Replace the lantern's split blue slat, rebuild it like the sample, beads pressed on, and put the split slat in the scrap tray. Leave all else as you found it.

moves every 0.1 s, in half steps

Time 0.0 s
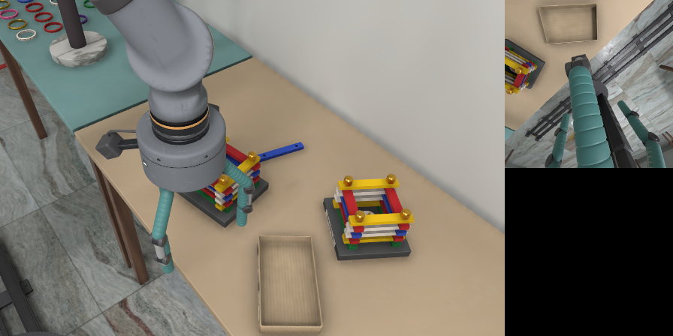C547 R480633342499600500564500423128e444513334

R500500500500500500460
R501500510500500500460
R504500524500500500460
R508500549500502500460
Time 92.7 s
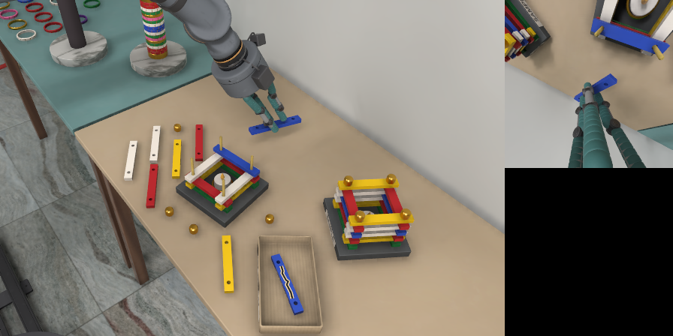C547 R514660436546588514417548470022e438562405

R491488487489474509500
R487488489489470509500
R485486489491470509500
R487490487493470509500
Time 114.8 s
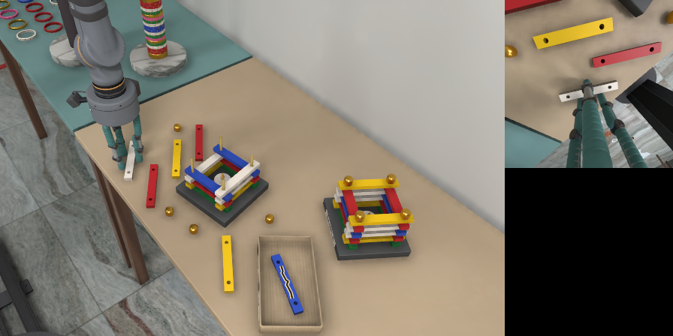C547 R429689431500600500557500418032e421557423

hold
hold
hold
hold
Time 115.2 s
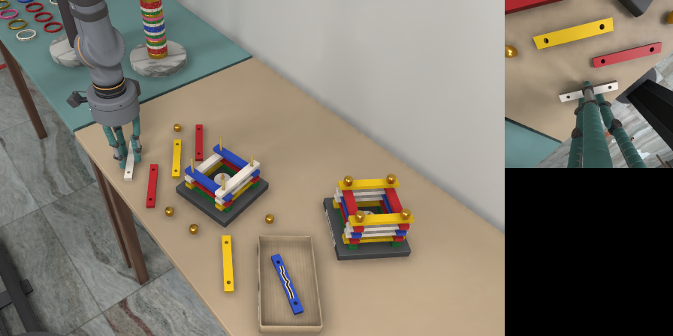C547 R429689431500600500557500418028e421557423

hold
hold
R500486498500502500500
R502468498500504500500
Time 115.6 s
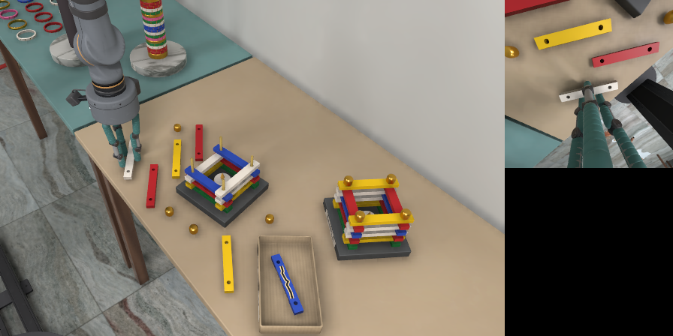C547 R429687431500600500557500418027e421556423

R506442498500514500500
R514422497500524500500
R527414492500530502500
R543418488500534502500
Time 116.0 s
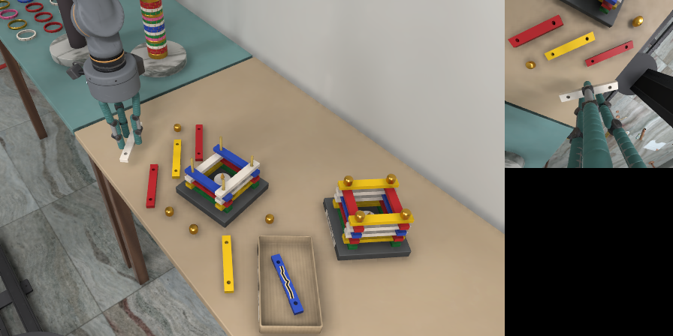C547 R433670430500600500540500409027e420542418

R557430485500536502500
R567448482498536500500
R579460479500536500500
R584470477500534500500
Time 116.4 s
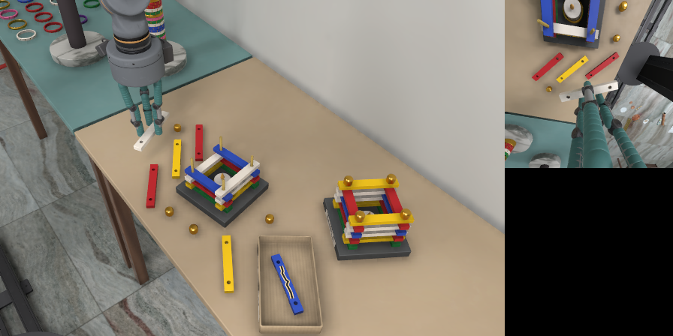C547 R448659426500600500514500401027e425534409

R594480476500534500500
R598490476500532500500
R596496476500530500500
R590500476500526498500
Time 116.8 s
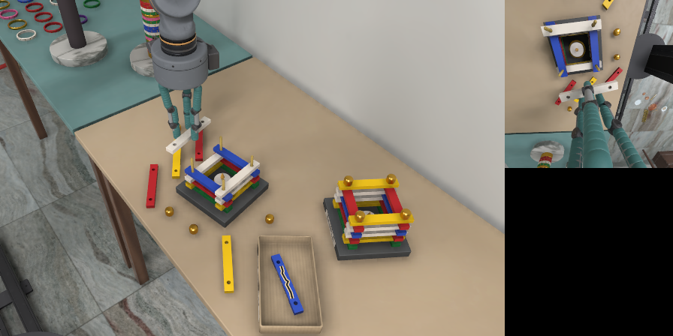C547 R467657421499600500493500400027e436537402

R563508483500518498500
R533514491502510498500
R512512499
R502508500
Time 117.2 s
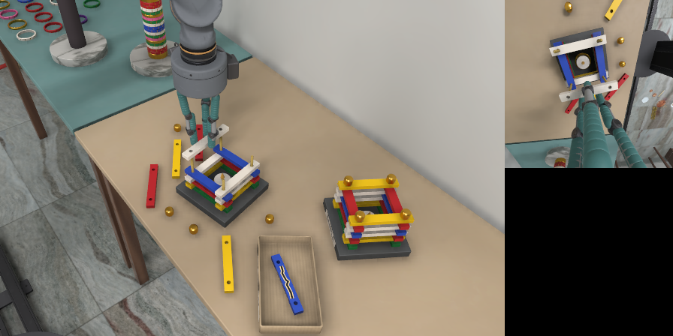C547 R476659419500600500484500401027e442541399

hold
hold
hold
R500502500
R500506500
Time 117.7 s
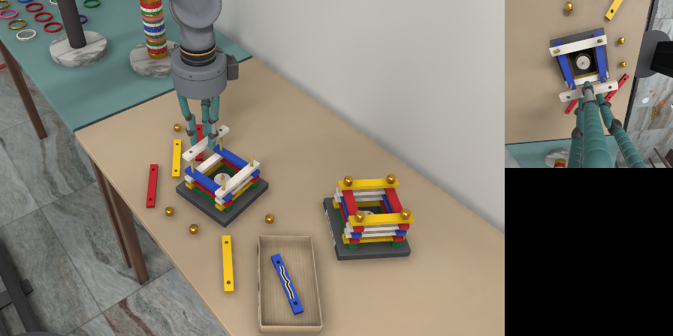C547 R476660419500600500484500401027e442541399

R500510500
R500510500
R500512500
R500512500
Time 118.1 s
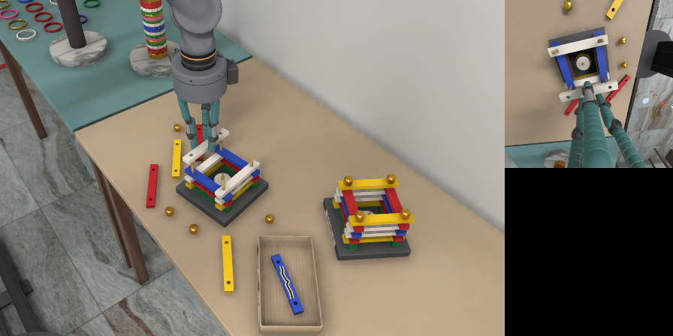C547 R476662418500600500484500401027e443543400

R500512500
R500510500
R500510500
R500510500
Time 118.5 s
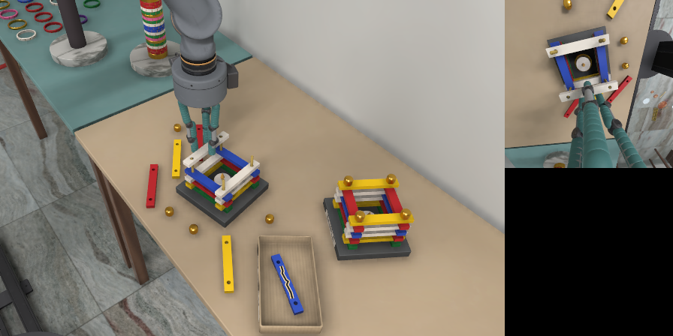C547 R476665419500600500484500401027e444545400

R500512500
R500512500
R500510500
R500510500
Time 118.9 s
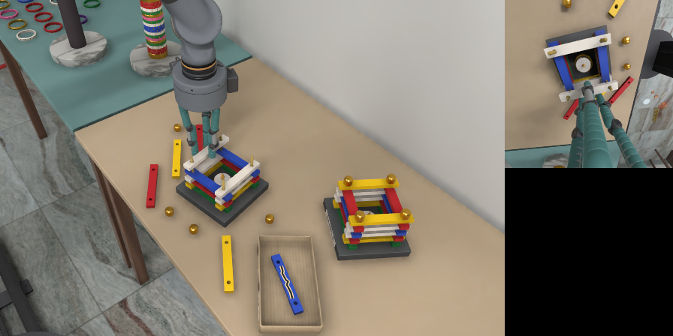C547 R476667419500600500484500401027e444547401

R500512500
R500512500
R500510500
R500510500
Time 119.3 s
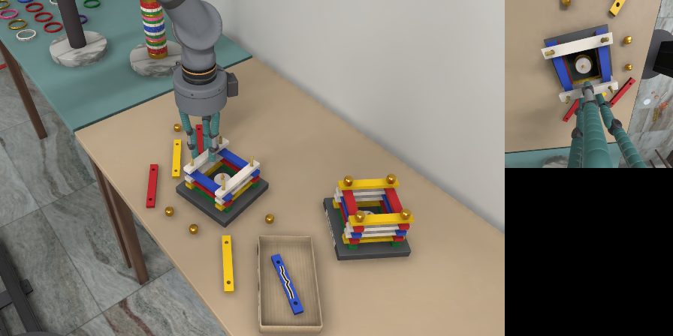C547 R476670419500600500484500401027e445548401

R500510500
R502510500
R502506500
R500502500
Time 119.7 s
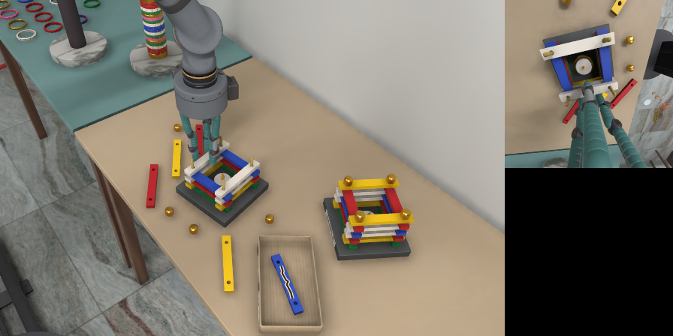C547 R476671419500600500484500401027e445550401

hold
hold
R500500500498500500516
hold
R500500500500500500500
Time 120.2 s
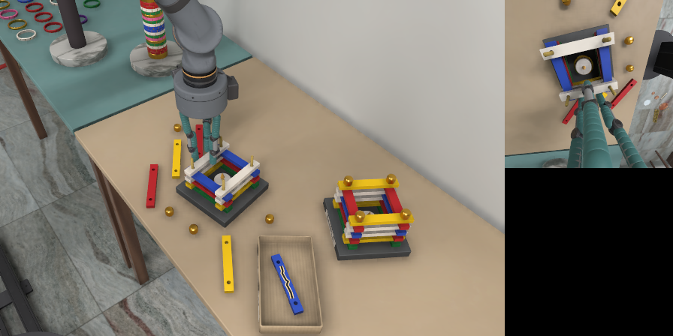C547 R476671419500600499484500401033e445550401

hold
hold
hold
R500492500
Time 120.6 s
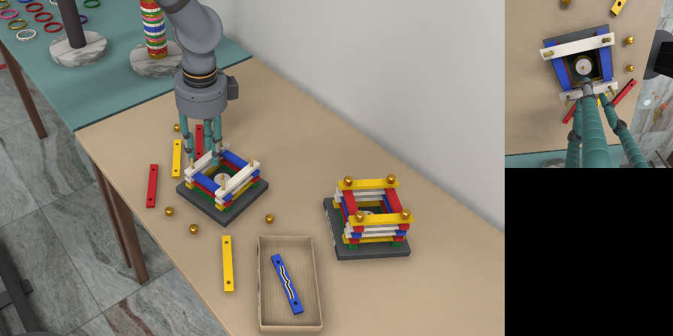C547 R476671419500600500484500401044e445550401

R500478500
R498456502500498500500
R498432504500492500500
R494428519500482500500
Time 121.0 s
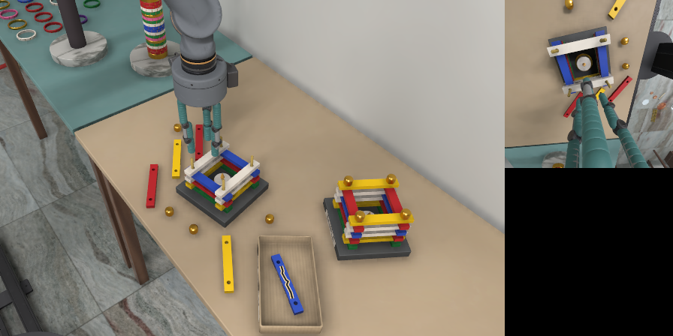C547 R476662419501600500486500401044e443543400

R486448543500472502500
R480472570498466502500
R477490590498464500500
R474502595500464500500
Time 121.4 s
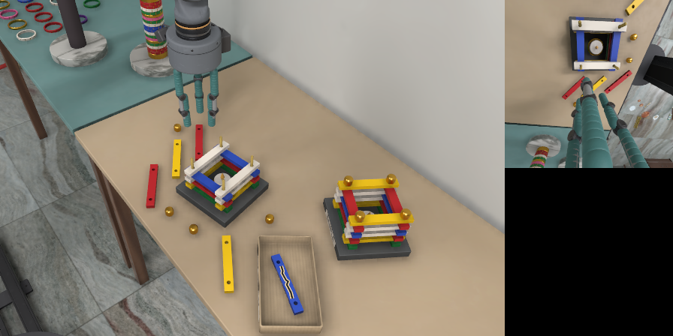C547 R472654433500600500510500401044e437541407

R473510589500464500500
R480530570502464500500
R489560541502464500500
R498582518502464500500
